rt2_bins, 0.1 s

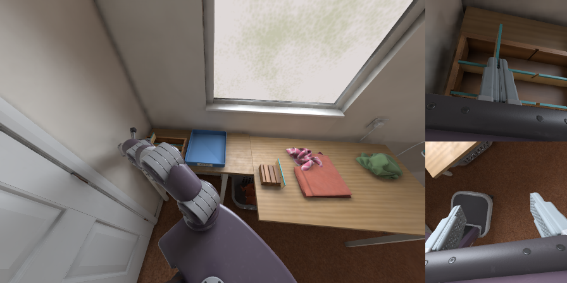R 243 -313 333, 36 14 -92, 30 -95 -2, 94. L 102 795 128, 58 52 -62, 67 -74 0, 3. Base. Head 47 50. Camera -8 59 842, 44 47 -76, 73 -69 0

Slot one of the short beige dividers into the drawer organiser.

0 128 128 128 128 128 128 0 128 128 126 128 128 128 255 128 128 128 128 128
